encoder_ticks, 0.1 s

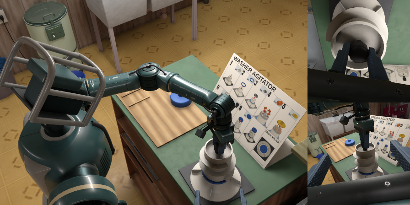R joints 10 40 25 111 -61 80 -53, 415 -276 337, 36 93 -6, 93 -36 11, 110. L joints 92 -1 -85 60 -90 95 -118, 525 -45 222, 0 0 -100, -3 100 0, 32. Torso joints 454. Base. Camera 164 -701 1202, 15 69 -71, 95 -29 -8
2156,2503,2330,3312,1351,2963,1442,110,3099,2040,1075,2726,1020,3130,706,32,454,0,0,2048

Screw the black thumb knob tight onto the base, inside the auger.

2156,2503,2330,3312,1351,2963,1442,110,3099,2040,1074,2727,1022,3129,394,27,454,0,0,2048
